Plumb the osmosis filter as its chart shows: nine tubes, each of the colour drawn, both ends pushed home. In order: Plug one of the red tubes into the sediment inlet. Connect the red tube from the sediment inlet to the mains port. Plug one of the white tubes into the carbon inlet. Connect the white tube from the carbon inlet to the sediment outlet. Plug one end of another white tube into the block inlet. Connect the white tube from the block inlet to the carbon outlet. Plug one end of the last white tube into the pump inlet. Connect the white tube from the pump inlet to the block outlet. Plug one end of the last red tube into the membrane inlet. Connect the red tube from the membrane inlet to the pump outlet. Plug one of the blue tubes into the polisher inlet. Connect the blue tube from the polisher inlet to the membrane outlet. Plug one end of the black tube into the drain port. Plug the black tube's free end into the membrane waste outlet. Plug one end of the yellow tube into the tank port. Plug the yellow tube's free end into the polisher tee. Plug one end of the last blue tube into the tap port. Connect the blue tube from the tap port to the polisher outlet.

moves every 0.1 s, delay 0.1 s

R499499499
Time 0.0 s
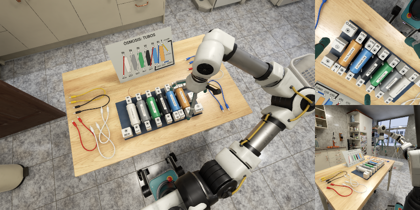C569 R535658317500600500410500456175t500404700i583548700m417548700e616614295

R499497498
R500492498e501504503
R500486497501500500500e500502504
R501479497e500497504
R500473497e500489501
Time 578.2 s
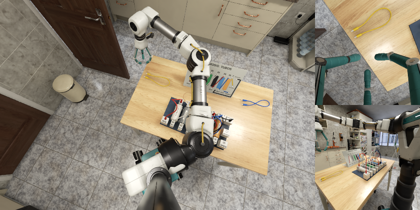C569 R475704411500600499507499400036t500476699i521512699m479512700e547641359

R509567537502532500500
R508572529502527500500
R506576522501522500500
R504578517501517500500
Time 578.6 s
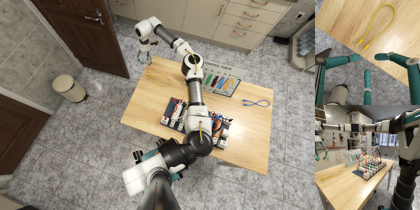C569 R479730424500600499468499405036t500476699i521512699m479512700e540654360

R503578512501513500500
R502573507501508500500
R502564504501505500500
R501548501
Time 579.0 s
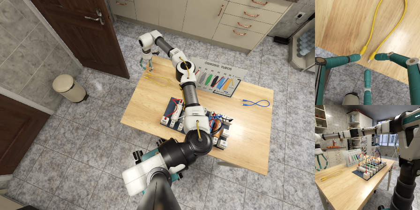C569 R479753428500600499457499410036t500476699i521512699m479512700e535664359

R501533500
R500517499
R500507499
hold
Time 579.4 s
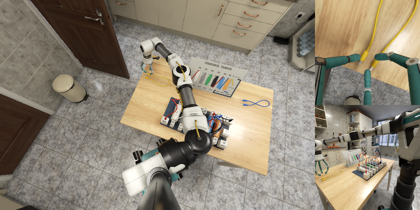C569 R480765429500600500456500410036t500476699i521512699m479512700e531671357

hold
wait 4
R499497497
hold
hold
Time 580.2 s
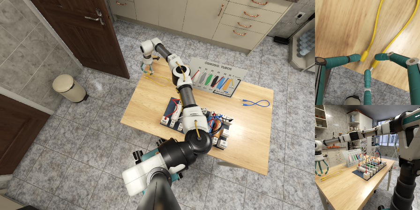C569 R480765429500600500456500410036t500476699i521512699m479512700e531672357

R500498498
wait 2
R499506499
R498515500
R496523501
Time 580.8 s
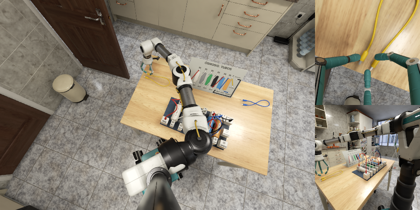C569 R480765429500600500456500410036t500476699i521512699m479512700e531672357

R495526502
R497523500
R499519499
R500512498
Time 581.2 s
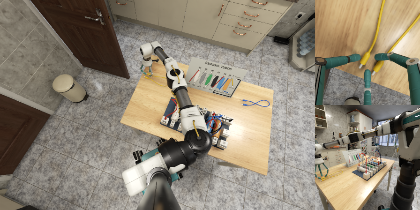C569 R478775430500600499456499410036t500476699i521512699m479512700e521678355

R500509498
hold
hold
hold
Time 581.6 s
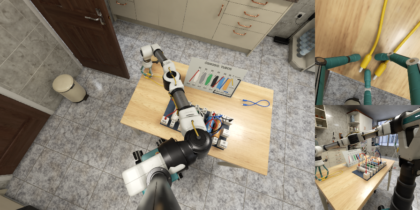C569 R478778430500600500456500410035t500476699i521512699m480512699e518679354

Rt500502500i498499500m502498500
Rt500505500i496498500m504497500
hold
Rt500505500i496498500m504497500
Rt500505500i496498500m504498500
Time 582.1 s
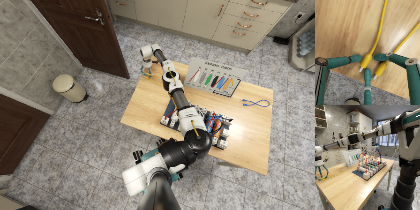C569 R478778431500600500456500410029t500480699i519511699m482510699e518679354

Rm504498500
Rt500505500i496498500m504498500
R501500496t500501500i496498500m504497500
Rm499500500
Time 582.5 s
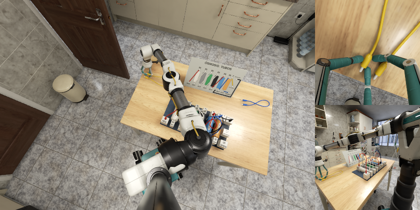C569 R478778431500600500456500410021t500484700i515509699m486509700e518679354

Rt500505498i496497498m505497498
Rt500512496i491493496m513493495
Rt500518494i484489493m520488492
Rm519487492
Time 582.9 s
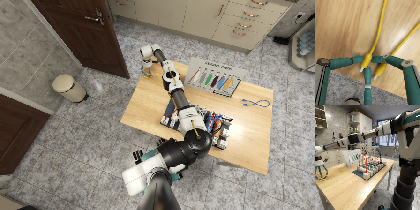C569 R478778431500600500456500410015t500485699i510507698m489509698e518679354

Ri490490495m513486493
Ri493489496m504487497
Ri493488496m503487497
Rm502486497
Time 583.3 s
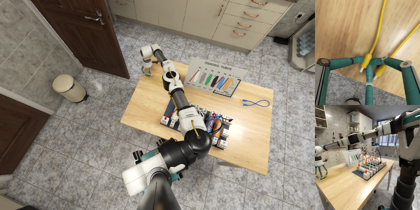C569 R478778431500600500456500410008t500485699i506507697m496507696e518679354

Rt500517494i494487496m503485496
hold
Ri496487496m502485496
hold
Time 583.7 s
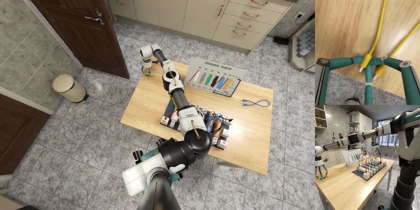C569 R478778431500600500456500410008t500484699i506506697m495506697e518679354

Rt500518494i497487497m501485497
hold
Ri498487497m501485497
hold
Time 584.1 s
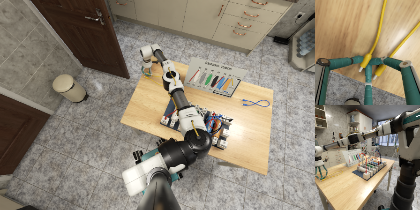C569 R478778431500600500456500410008t500484699i506506697m495506697e518679354

Ri499486497m500485497
hold
hold
hold
hold
hold
hold
Rt500519493i499486497
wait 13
R501492496500499500500t500520493m500486498
R500484496500497500500
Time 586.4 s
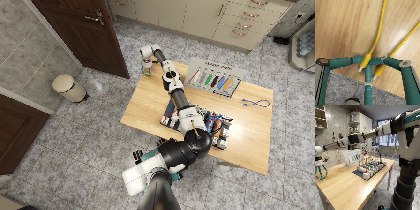C569 R478778430500600500456500410008t500483699i506505697m494505697e518679354

R498474493500493500500
R496466490500488500500
R494458485500483500500t500518494i488492494m512491493
R493450482500478500500
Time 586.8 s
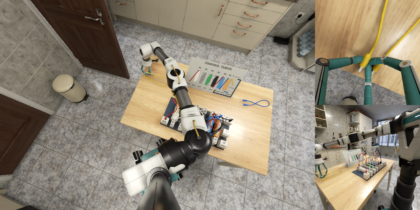C569 R478772429500600500462500407009t500483699i506505697m494505697e525675356

R491444477500472500500
R489440474500467500500
R487438472500463500500
R487436471500461499500e516467503
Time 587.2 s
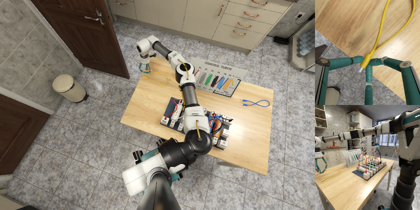C569 R475754423500600501491501400008t500484699i505506696m496506696e536666359

R487435470499460499500e511466502
R487435470499460499500
R487435470499460500500
R487435470499461500500
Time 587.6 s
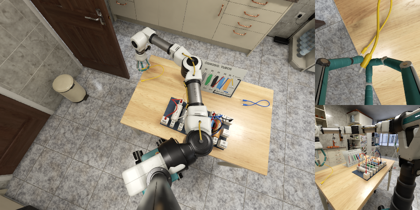C569 R470733413500600501536501407008t500484699i505506696m496506696e542654359

R487435470499461500500
R486434470499460500500
R486435470500460500500
R486435470500460500500
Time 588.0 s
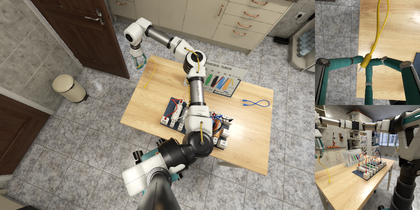C569 R466712404500600500574500433008t500484699i505506696m496506696e543644359

R487436470500461499500
R487437471500461499500
R488440473500464499500
R489446475500467500500
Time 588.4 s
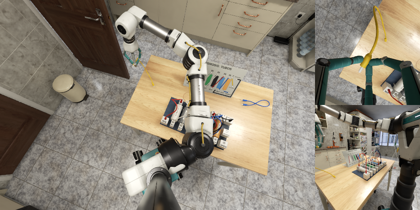C569 R461691395500600501596500473008t500484699i505506696m496506696e541635358

R491454479500472500500
R492463482500477500500e493477494
R494472486499483500500e496480494
R496480490500488500500e498483495
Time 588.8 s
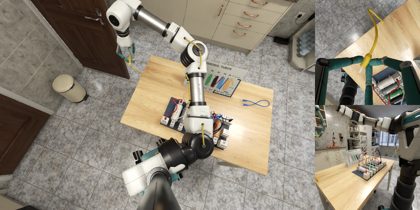C569 R458675388500600500600500508008t500484699i505506696m496506696e538627356

R498488494
hold
hold
hold
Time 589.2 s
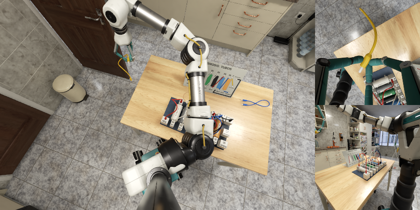C569 R457670386499600500598500518008t500484699i505506696m496506696e538622355

hold
hold
R499499498
hold
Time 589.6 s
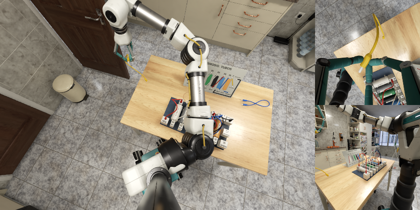C569 R457670386499600500598500518008t500484699i505506696m496506696e538622355

hold
hold
hold
hold
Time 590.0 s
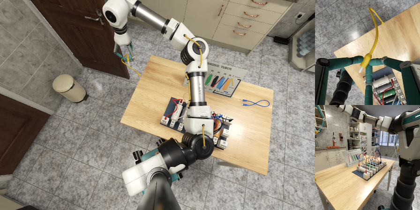C569 R457670386499600500598500518008t500484699i505506696m496506696e537622355

hold
hold
hold
hold
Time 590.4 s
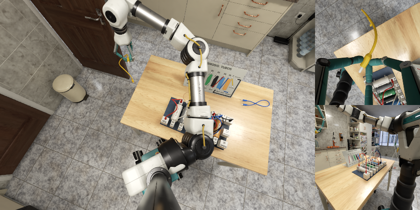C569 R457670386499600500598500518008t500484699i505506696m496506696e537622355

hold
hold
hold
hold
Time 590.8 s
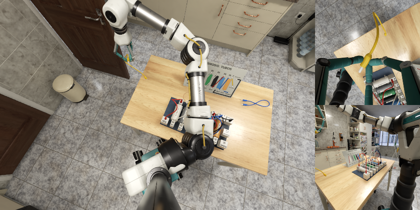C569 R457670386499600500598500518008t500484699i505506696m496506696e537622355

hold
hold
hold
hold
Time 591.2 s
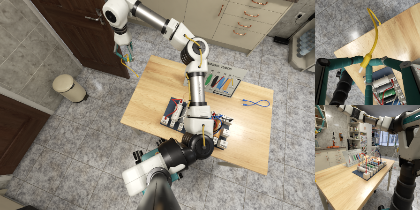C569 R457670386499600500598500518008t500484699i505506696m496506696e537622355

hold
hold
hold
hold
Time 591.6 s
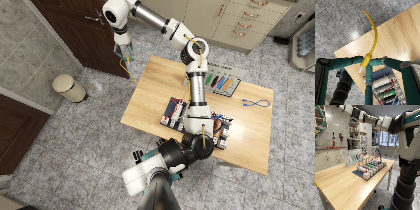C569 R457670386499600500598500518008t500484699i505506696m496506696e537622355

hold
hold
hold
hold
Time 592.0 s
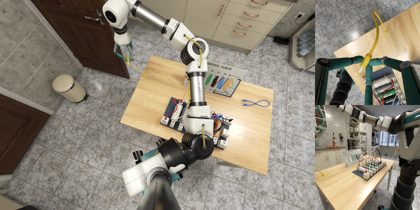C569 R457670386499600500598500518008t500484699i505506696m496506696e537622355

hold
hold
hold
hold
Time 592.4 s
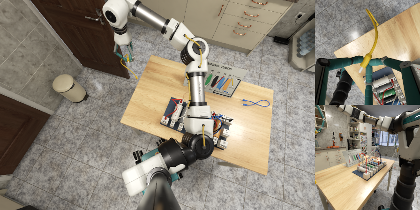C569 R457670386499600500598500518008t500484699i505506696m496506696e537622355

hold
hold
hold
hold
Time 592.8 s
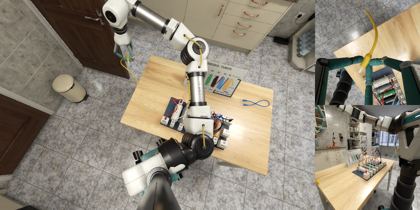C569 R457670386499600500598500518008t500484699i505506696m496506696e537622355

hold
hold
hold
hold
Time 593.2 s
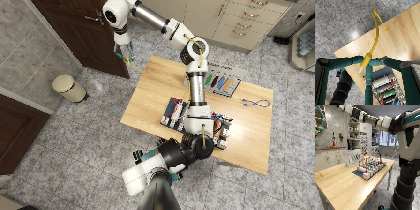C569 R457670386499600500598500518008t500484699i505506696m496506696e537622355

hold
hold
hold
hold
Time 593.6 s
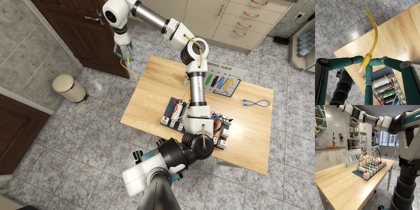C569 R457670386499600500598500518008t500484699i505506696m496506696e537622355

hold
B498499498
B494494492
R500499498 B488487483
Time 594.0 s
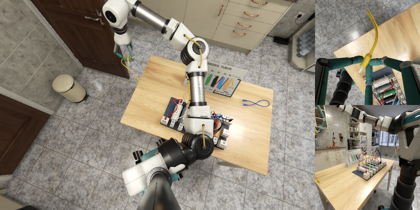C569 R457670385500600500598500518008t500484699i505506696m496506696e538622355

B482480474
B476474466
B470468459
B465464452
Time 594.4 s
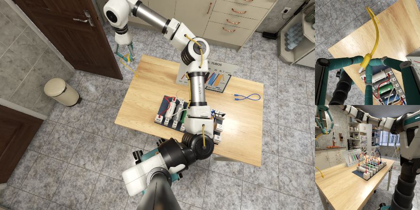C569 R459670386500600500598500518008t500484699i505506696m496506696e541623356

B460460446
B456457441
B453454437
B451452433
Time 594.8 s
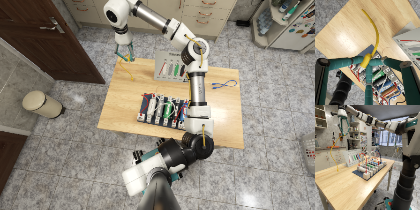C569 R459670386500600500598500518008t500484699i505506696m496506696e540623355

B449450431
B448450431
B448450431
B449451432
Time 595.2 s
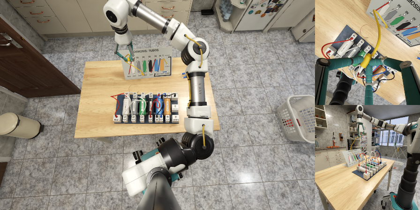C569 R458670386499600500598501518008t500484699i505506696m496506696e538623355

B451452434
B454455437
B458458442
B462461448
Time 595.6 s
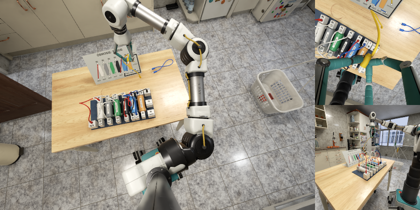C569 R456670385499600500598501518008t500484699i505506696m496506696e536622354

B467466454
B472471461
B478477469
B484483477
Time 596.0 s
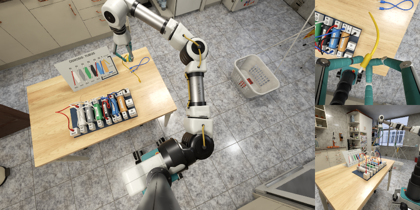C569 R455670385499600500598501518008t500484699i505506696m496506696e534622354

R497499499500500499500 B490489485
hold
hold
hold
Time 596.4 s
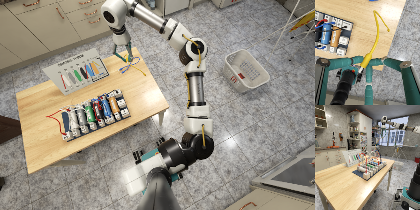C569 R455670385499600500598501518008t500484699i505506696m496506696e533622354

B500499500
hold
hold
hold
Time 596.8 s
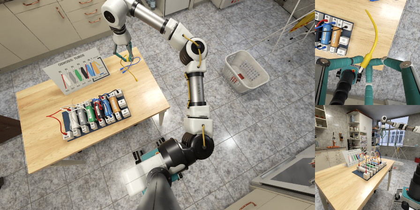C569 R457670386500600500598500518008t500484699i505506696m496506696e537622355

hold
hold
hold
hold
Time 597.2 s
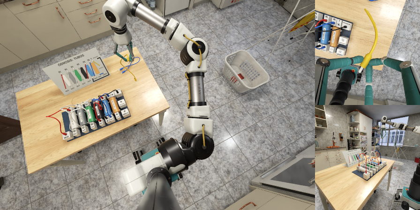C569 R457670386500600500598500518008t500484699i505506696m496506696e537622355

hold
hold
hold
hold
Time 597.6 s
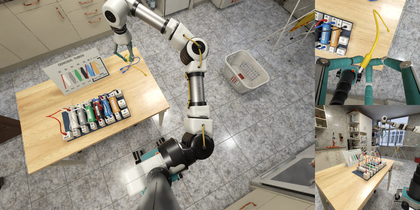C569 R457670386500600500598500518008t500484699i505506696m496506696e537622355

hold
hold
hold
hold
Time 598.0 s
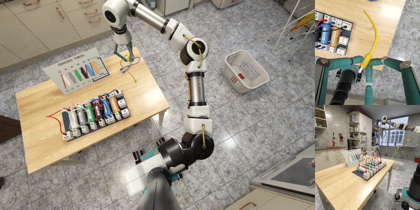C569 R457670386500600500598500518008t500484699i505506696m496506696e537622355

hold
hold
hold
hold
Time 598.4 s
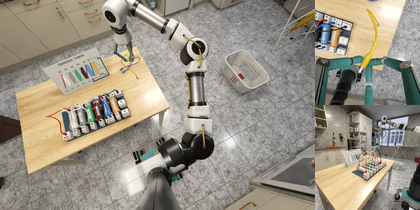C569 R457670386500600500598500518008t500484699i505506696m496506696e537622355

hold
hold
hold
hold
